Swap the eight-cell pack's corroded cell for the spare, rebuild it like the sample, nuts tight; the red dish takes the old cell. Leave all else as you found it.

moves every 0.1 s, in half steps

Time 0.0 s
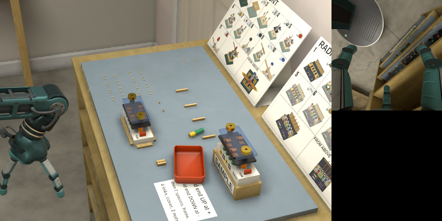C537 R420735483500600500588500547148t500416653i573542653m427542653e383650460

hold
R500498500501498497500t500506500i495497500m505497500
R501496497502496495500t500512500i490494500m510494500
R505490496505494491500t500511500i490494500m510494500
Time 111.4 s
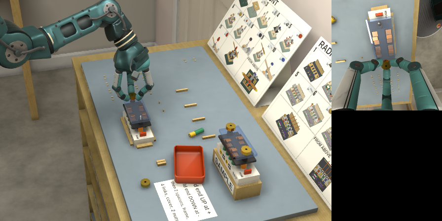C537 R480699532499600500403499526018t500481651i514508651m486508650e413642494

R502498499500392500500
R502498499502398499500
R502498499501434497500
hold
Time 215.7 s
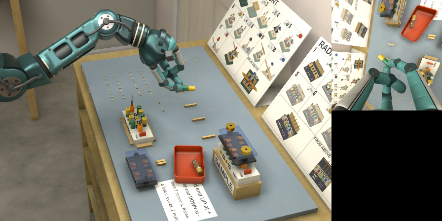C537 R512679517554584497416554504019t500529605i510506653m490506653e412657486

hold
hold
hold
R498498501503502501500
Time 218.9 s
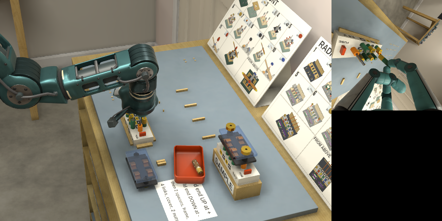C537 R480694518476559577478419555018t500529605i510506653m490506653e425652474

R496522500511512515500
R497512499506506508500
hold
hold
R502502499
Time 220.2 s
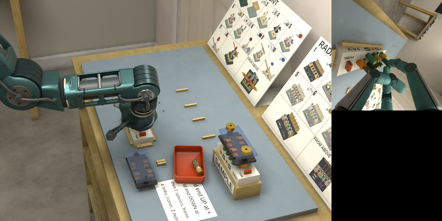C537 R480702518476555580483416552019t500529605i510506653m490506653e425652473

R500512500
R500508500
R500508500
R500506500
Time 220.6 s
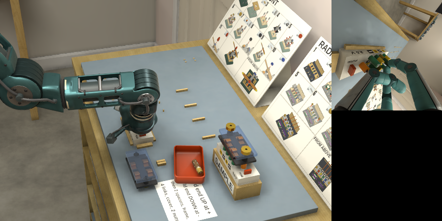C537 R480705518476555580483416552019t500529605i510506653m490506653e426652473

R500504500
hold
hold
hold
R500502500
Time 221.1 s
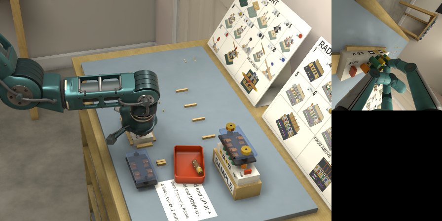C537 R480705518476555580483416552019t500529605i510506653m490506653e426652473

hold
R500506500
R500508500
R500510500
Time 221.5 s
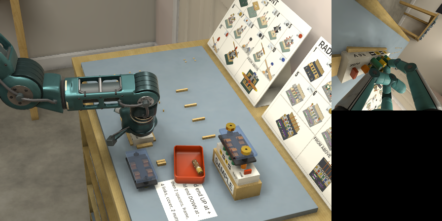C537 R480706518476555580483416552019t500529605i510506653m490506653e426652473

R500510500
R500510500
R500508500
hold
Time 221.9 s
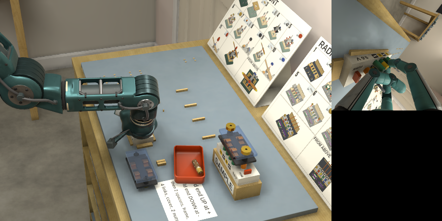C537 R480709518476555580483416552018t500529605i510506653m490506653e426652473

R500502500
hold
hold
Ri505503500m495503500
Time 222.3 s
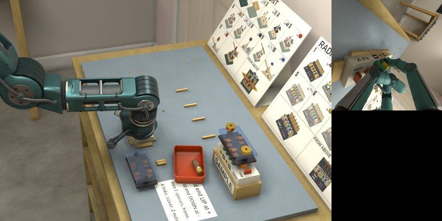C537 R480709518476555580483416552019t500529605i510506653m490506653e426652473

Ri508505499m492505499
Rt500500501
Ri507504500m493504500
Rt500500502i502501501m498501501
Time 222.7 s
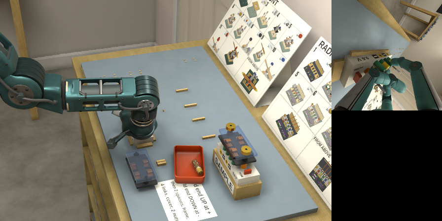C537 R480709518476555580483416552030t500530605i518510652m482510652e426652473

Ri500500501m500500501
hold
Ri499499500
hold
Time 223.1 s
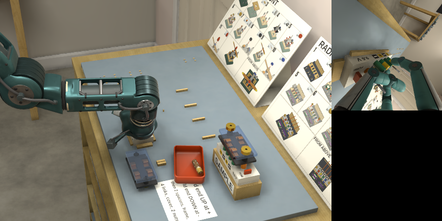C537 R480709518476555580483416552030t500530607i518510653m482510653e426652473

hold
hold
R500494500
R500482500e500482500
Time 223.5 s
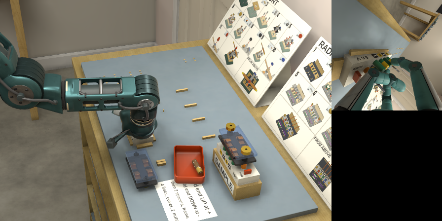C537 R480708518476555580483416552030t500529607i517510653m482510653e426652473

R500466500e500464500
R500458500e500456500
R498460501e500458500
R500472500e500468500
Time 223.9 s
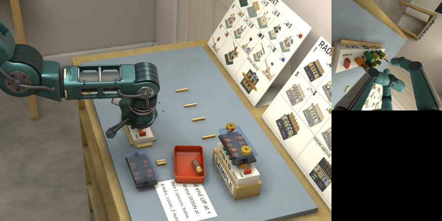C537 R480699518476555580483416552030t500530607i517510653m482510653e426644473

Re500486500
hold
R500500500
hold
hold
